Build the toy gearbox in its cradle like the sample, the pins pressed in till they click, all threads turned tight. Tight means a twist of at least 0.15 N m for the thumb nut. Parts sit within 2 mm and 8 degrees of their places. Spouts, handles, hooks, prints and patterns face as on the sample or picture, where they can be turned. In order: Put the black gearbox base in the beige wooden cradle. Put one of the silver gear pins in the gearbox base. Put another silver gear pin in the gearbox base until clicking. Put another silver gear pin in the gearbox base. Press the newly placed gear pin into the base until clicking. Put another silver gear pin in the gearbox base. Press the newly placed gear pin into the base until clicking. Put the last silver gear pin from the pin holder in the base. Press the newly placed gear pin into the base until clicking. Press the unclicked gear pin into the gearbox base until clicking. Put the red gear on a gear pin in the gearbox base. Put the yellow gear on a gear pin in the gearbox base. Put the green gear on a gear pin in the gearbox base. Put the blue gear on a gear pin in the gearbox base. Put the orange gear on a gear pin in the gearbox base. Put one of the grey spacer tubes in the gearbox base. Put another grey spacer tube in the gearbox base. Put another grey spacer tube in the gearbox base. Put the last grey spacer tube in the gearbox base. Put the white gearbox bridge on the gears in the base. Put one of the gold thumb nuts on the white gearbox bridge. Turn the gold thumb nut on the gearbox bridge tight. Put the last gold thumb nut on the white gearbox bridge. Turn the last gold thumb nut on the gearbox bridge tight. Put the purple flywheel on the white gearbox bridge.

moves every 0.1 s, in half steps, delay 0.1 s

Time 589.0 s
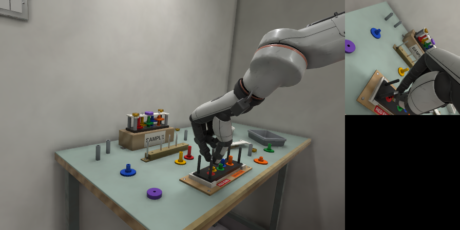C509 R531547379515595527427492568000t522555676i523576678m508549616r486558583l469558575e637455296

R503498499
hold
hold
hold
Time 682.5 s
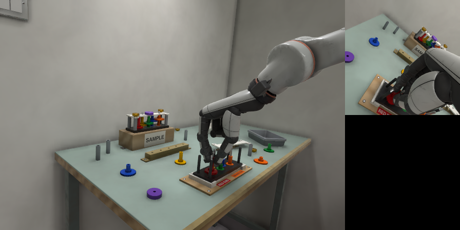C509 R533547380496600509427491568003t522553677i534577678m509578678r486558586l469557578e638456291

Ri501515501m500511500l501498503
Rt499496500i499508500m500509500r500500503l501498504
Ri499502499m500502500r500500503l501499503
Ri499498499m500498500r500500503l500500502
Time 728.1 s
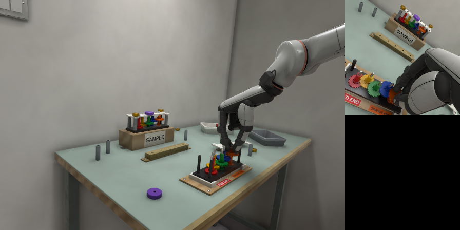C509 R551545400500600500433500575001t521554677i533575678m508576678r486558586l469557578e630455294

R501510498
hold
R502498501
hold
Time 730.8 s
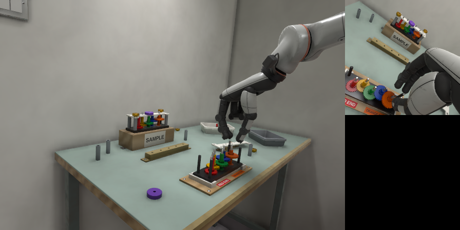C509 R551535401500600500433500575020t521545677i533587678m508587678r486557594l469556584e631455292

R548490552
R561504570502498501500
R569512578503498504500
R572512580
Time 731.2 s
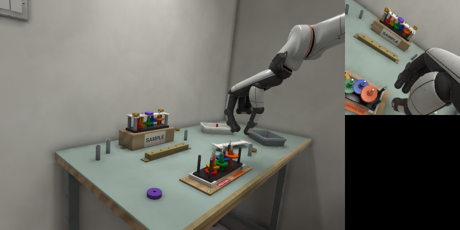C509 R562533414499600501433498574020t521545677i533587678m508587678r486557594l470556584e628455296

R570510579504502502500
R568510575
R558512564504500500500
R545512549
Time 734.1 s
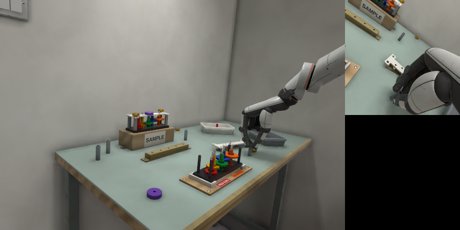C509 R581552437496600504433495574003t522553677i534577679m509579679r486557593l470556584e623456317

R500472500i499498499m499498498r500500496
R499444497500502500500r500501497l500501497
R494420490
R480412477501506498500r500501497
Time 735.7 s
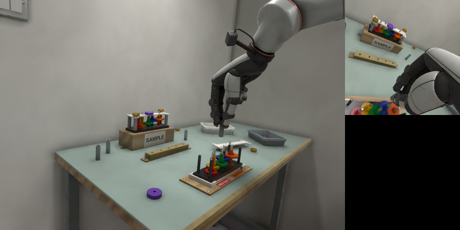C509 R538524394499600506467494594003t521554677i534578678m508579678r486558586l469557579e634455294

R437500438497516501500
R449514449497514501500
R469532467498510499500
R484542483
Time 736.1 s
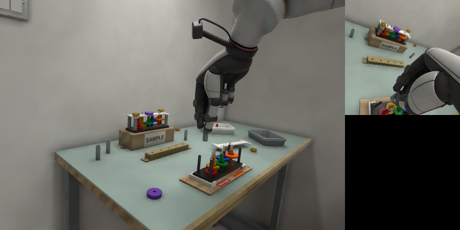C509 R525526381499600506479494597003t521554677i534578678m508579678r486558586l469557579e632455299

R495536493
R501524498497500501500
hold
hold
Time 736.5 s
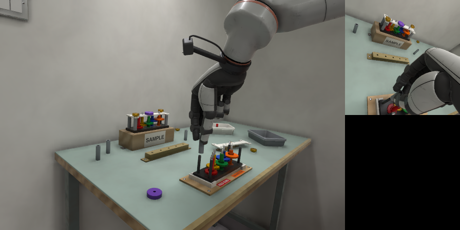C509 R524533380499600505480495598003t521554677i534578678m508579678r486558586l469557579e629455300

hold
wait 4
R502500501
R499504497
R497506496
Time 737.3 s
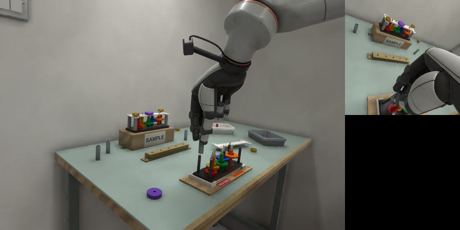C509 R524533380499600505480495598003t521554677i534578678m508579678r486558586l469557579e629455301

R498506499
R502506501
R504506502
R504508502
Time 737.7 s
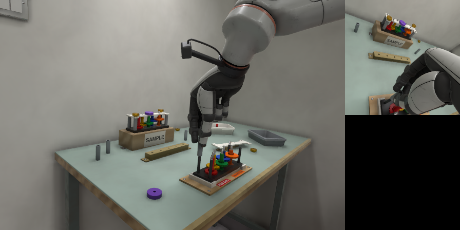C509 R523535379499600505479495598003t521554677i534578678m508579678r486558586l469557579e628455301

R502508501
R503510499
R503510499
R502508501
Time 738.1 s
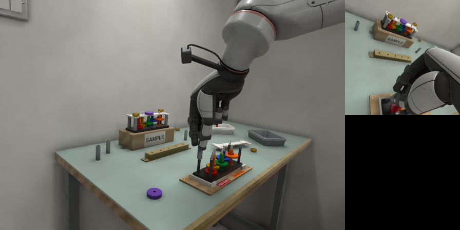C509 R523537379499600505479495598003t521554677i534578678m508579678r486558586l469557579e628455301

R502508501
R503510499
R503510499
R502508501
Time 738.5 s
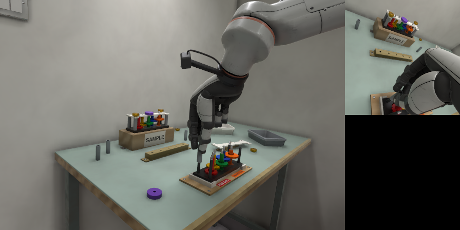C509 R523539379499600505479495598003t521554677i534578678m508579678r486558586l469557579e627455301

R502508501
R502510501
R503510499
R503508499
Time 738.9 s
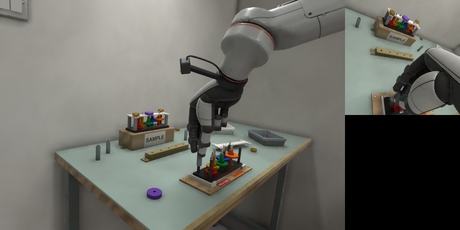C509 R523542380499600505479495598003t521554677i534578678m508579678r486558586l469557579e627455301

R502508501
R502510501
R502510501
R503510499
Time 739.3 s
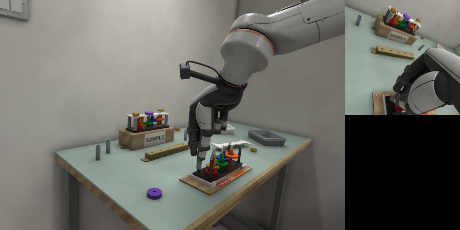C509 R523544380499600505479495598003t521554677i534578678m508579678r486558586l469557579e626455302

R503508499
R502508501
R502510501
hold
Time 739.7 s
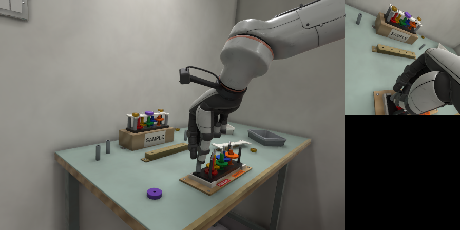C509 R523546380499600505479495598003t521554677i534577678m508579678r486558586l469557579e626455302

R502502501
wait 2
Rt500503499i500499500m500499500
Rt500501500i500501500m500500501
Rt500499500m500501500
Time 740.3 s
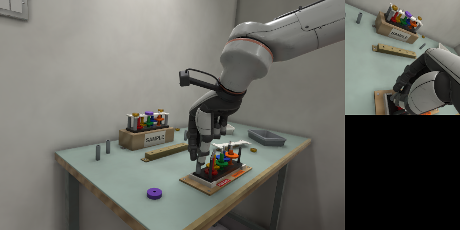C509 R523547380499600505479495598003t521554677i534577678m508579678r486558586l469557579e625455302

Rt500498500i500502500m500502500
Rt500498500i500503500m500503499
Rt500497500i500503500m500503500
Rt500494500i500508500m500507500r500500503l500500502
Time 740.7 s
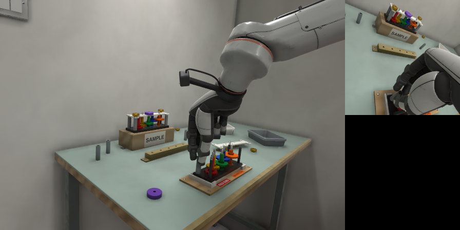C509 R523547380499600505479495598007t521551677i534580678m508581678r486558586l469557579e625455302

hold
Rm500504500l500500502
Rr500500503l500500502
Rl501500502
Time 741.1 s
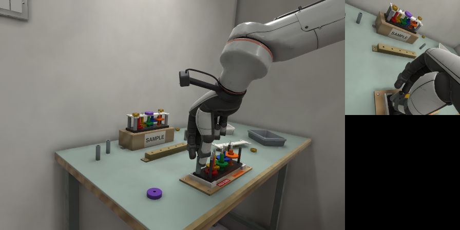C509 R523547380499600505479495598020t521546677i534587678m508588678r486558589l469557581e625455302

Rr500500503l501500502
R503488499r500500502l501500502
R503472499r500499502l500499502
R500458500
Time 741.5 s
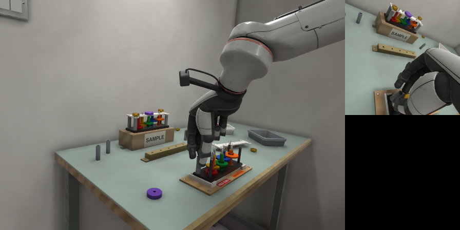C509 R523546380499600505479495598021t521546677i534588678m508588678r486558592l470556583e626455302

R494454504
R476462508500498500500l501500500
R453480515500496500500
R429496523500494500500
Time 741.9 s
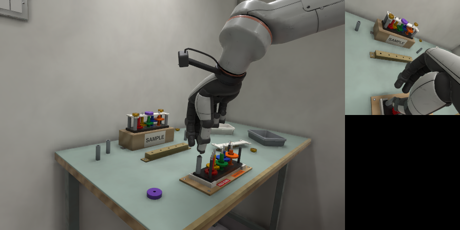C509 R521537380499600505479495598021t521545677i534588678m508588678r486557594l469556584e625455302

R410502529500494500500
R399502533499494502500
R397502532501494503500
R397502534501492503500
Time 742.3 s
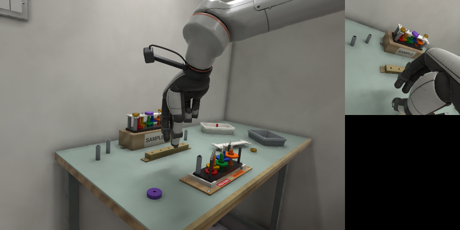C509 R502537386500600504475496597021t521545677i534588678m508588678r486557594l470556584e609456310

R397502534501492503500
R399502533503494504500
R397502534503494504500
R399502533503492504500
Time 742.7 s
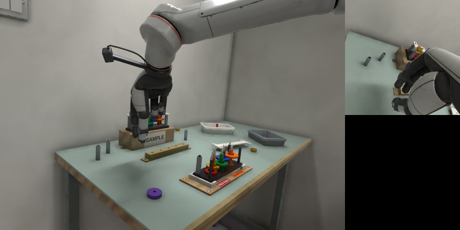C509 R479538393500600504470496595021t521545677i534588678m508588678r486557594l470556584e589464319

R399502533500492504500
R408500528500494504500
R421500524503494504500
R439498519
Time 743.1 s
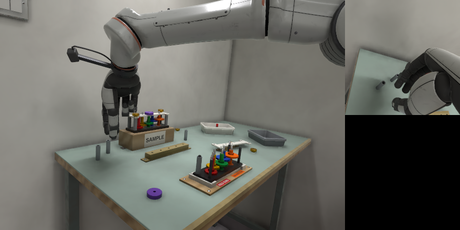C509 R457539399500600504465496594021t521545677i534588678m508588678r486557594l470556584e570478327

R460498514503498504500
R476498508501498503500
hold
hold
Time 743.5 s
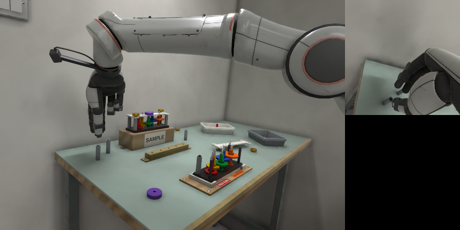C509 R447540402499600505463495593021t521545677i534588678m508588678r486557594l470556584e560490331

R503494499501500503500
hold
hold
R504514497
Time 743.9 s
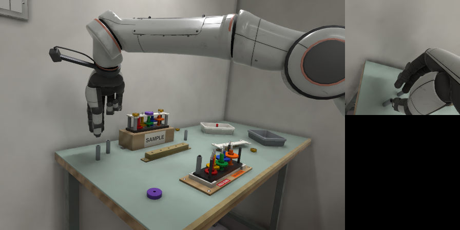C509 R447540403498600505463495593021t521545677i534588678m508588678r486557594l470556584e560489331

R505530494
R505542494
R506542496
R505536498
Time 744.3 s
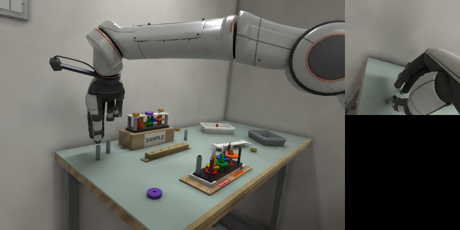C509 R447546402498600505463495593021t521545677i534588678m508588678r486557594l470556584e562488330

R504526497
R501514498
hold
R503498499
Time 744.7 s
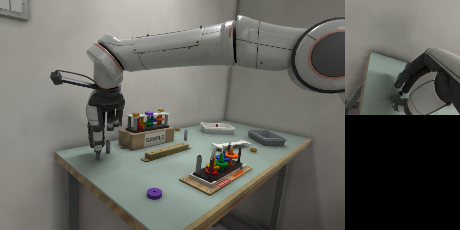C509 R447552402498600505463495593021t521545677i534588678m508588678r486557594l470556584e562487330

hold
Rt500504500i500497500m500498500
Rt500506500i500494500m500496500
Rt500506500m500496500
Rt500506500i500494500m500495500
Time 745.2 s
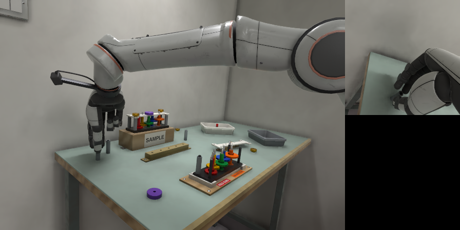C509 R447552402498600505463495593013t521550677i534583678m508585678r486557594l470556584e562487330

Rt500506500i500494500m500495500
Rt500506500i500494500m500495500
Rt500501500i500494500m501500500
Rt500505498i499498499m500499499r500500499l500500499
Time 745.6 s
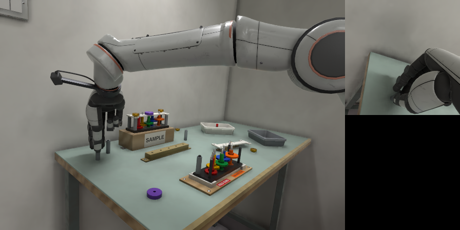C509 R447552402498600505463495593003t521554678i534577679m509581678r486557594l470556584e562487330

R503496499i499500499r500500496l500500497
R504482497t501507498i499499499m500495499l500500496
R506466496500498500500i500497499r500500496
R517464493500490500500r500501497l500501497
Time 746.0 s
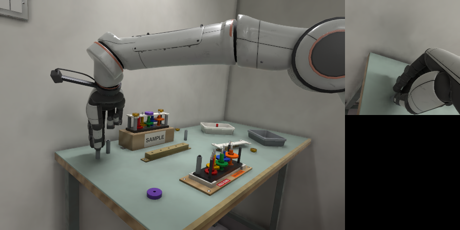C509 R448550402498600505463495593002t522556677i534577678m509581679r486557590l470556581e562487330

R529472490500484500500
R547476485499476502500r499502498
R560480478499468502500
R569478478499464502500
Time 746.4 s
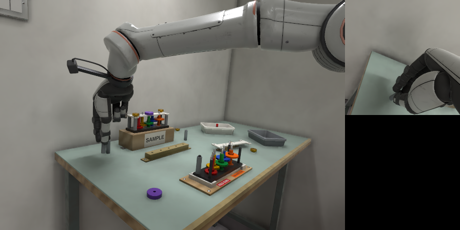C509 R455545399498600505449495586002t522555677i534576678m509581679r486558587l469557579e570478328

R568480475500462500500
R567480477500462500500
R567482477497464501500
R567480477497464501500
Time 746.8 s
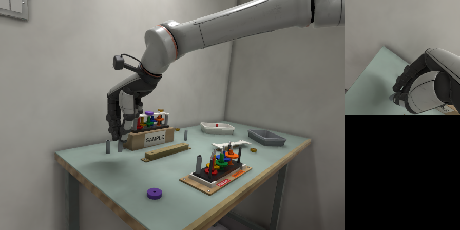C509 R469541394496600505427494568002t522555677i534576678m509580679r486559587l469557579e588465323

R567480477498462499500
R565480476498462499500
R567482477497462501500
R567480477497464501500
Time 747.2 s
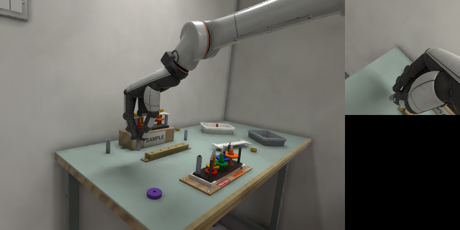C509 R483537390495600504411494545002t522555677i534576678m509580679r486559587l469557579e602459319

R567480477496464498500
R565480476496462498500
R564480478498462499500
R565480476498462499500
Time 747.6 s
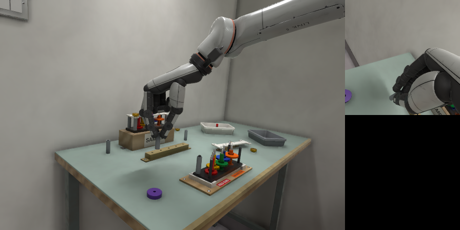C509 R498533385494600502402494519002t522555677i534576678m509580679r486559587l469557579e611456315

R565480476496462498500
R565482476496460498500
R567482477496460498500
R567480477496462498500
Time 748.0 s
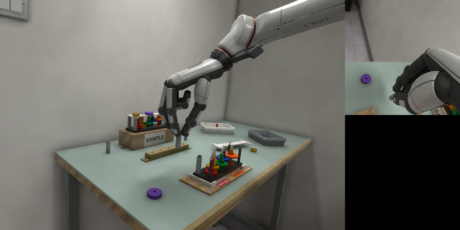C509 R512530380494600501401494490002t522555677i534576678m509580679r486559587l469557579e617455311

R564480478496464498500
R557482479497466496500
R551486483497470496500
R540494486497476496500
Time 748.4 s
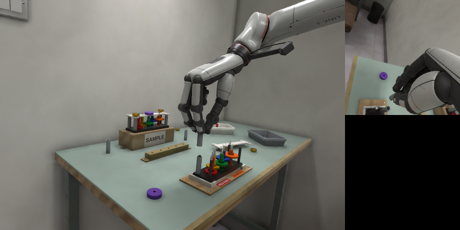C509 R525526375494600500407494465002t522555677i534576678m509580679r486559587l469557579e620455310

R529504492497484496500
R518516495497490496500
R510522498
R503516499
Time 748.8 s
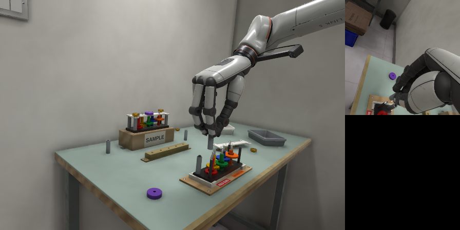C509 R530528374495600498411495455002t522555677i534576678m509580679r486559587l469557579e620455310

R501504498498500499500
R503498499
hold
hold
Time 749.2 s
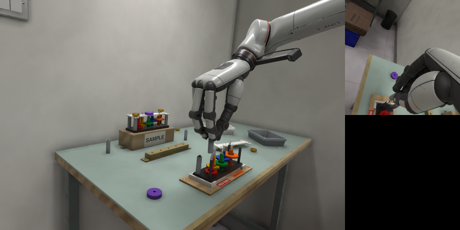C509 R530530374495600497411495455002t522555677i534576678m509580679r486559587l469557579e619455311

R504500500502500501500
R507500499503500504500
R507500499503500504500
R507500499503500504500
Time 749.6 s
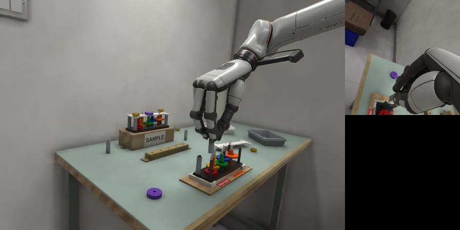C509 R531530374494600499411494455002t522555677i534576678m509580679r486559587l469557579e620455310

R507500499
R507500499503500504500
R507502499
R509502500504500502500
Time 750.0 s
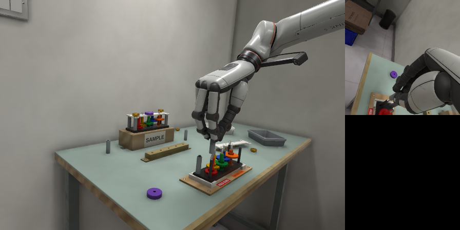C509 R532530374492600500411493455002t522555677i534576678m509580679r486559587l469557579e621455308

R506502501
R502504501
R500508500
R500508500499500502500
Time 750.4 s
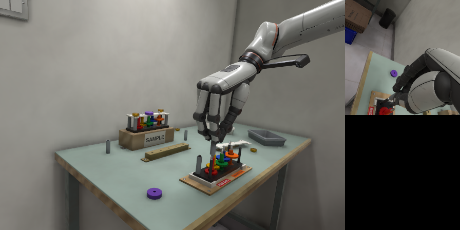C509 R532531374491600502411493455002t522555677i534576678m509580679r486559587l469557579e622455307

R501508498
R503508499
R503510499
R503510499
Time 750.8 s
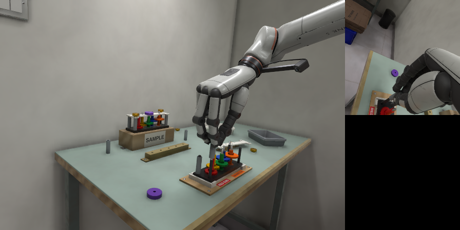C509 R532533374491600501411492455002t522555677i534576678m509580679r486559587l469557579e622455308

R503508499
R503508499
R502510501
R502510501
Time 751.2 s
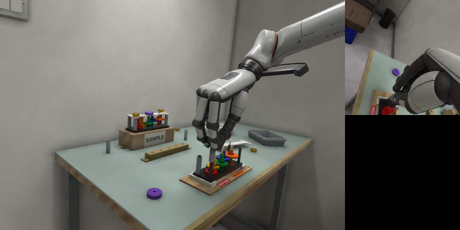C509 R532536374491600501411492455002t522555677i534576678m509580679r486559587l469557579e621455308

R503510499
R503510499
R501508498
R501508498
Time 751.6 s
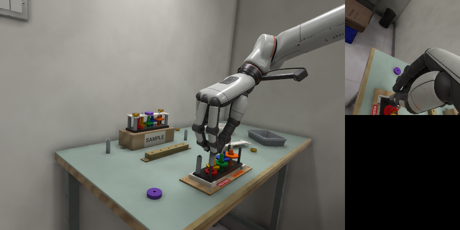C509 R532538374491600501411492455002t522555677i534576678m509580679r486559587l469557579e621455308

R503510499
R503510499
R503510499
R503510499
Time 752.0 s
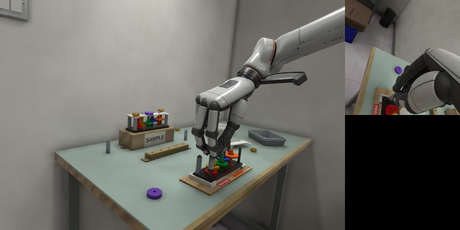C509 R532541374491600501411492455002t522555677i534576678m509580679r486559587l469557579e621455309

R503510499
R503510499
R502510501
R502510501
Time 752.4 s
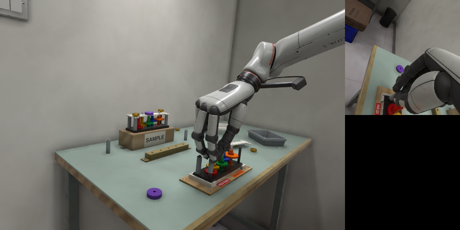C509 R532543374491600501411492455002t522555677i534576678m509580679r486559587l469557579e621455309

R503510499
R503508499
R503508499
R503508499
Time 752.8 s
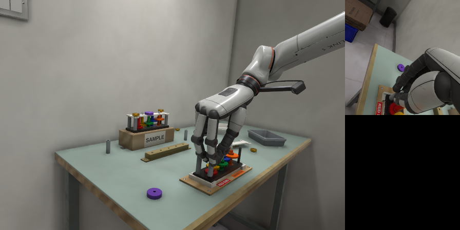C509 R532546374491600501411492454001t522556677i534576678m509581679r486559587l469557579e620455310

R503506499
hold
hold
hold
Rt500502499i500499500m500498499
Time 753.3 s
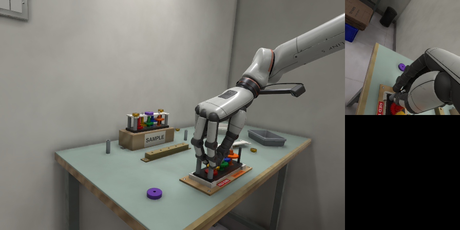C509 R532547374491600501411492454001t522556677i534576678m509581679r486559587l469557579e620455310

Rt500499500i500499500m500499500
Ri500501500m500501500
Rt500499500i500502500m500502500
Rt500498500i500503500m500502500
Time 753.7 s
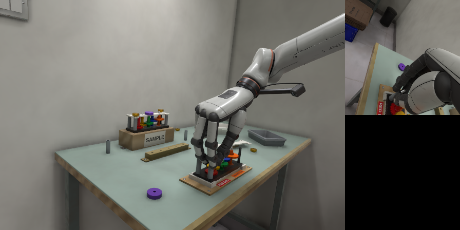C509 R532547374491600501411492454004t522554677i535577678m509582679r486559587l469557579e620455310

Rt500497500i500503500m500503500
Rt500492500i500510499m500508499r500499502l500500502
Ri499508500m500506499r500498504
Ri499506500m500502499r500498504l500500502
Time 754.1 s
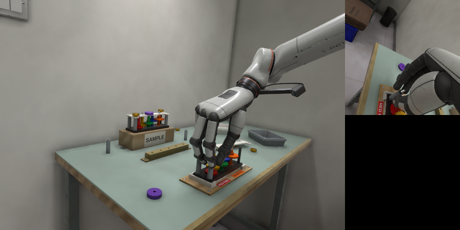C509 R532547374491600501411492454016t522549677i535584678m509588678r486558588l469557580e620455310

Rr500500503l501500502
R503488499r500500503l501500502
R503472499l501500502
R502454501r500500502
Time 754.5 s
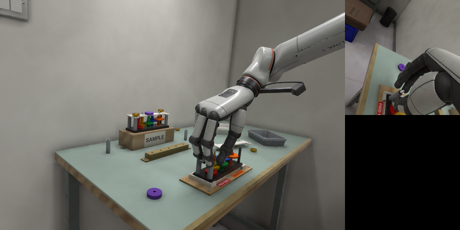C509 R533545374490600501411492455021t522546677i534588678m509588678r486557592l469557582e620455310

R500442500l500499501
R491444505500504500500l500499501
R479458512500510500500l501499501
R457474524498516499500
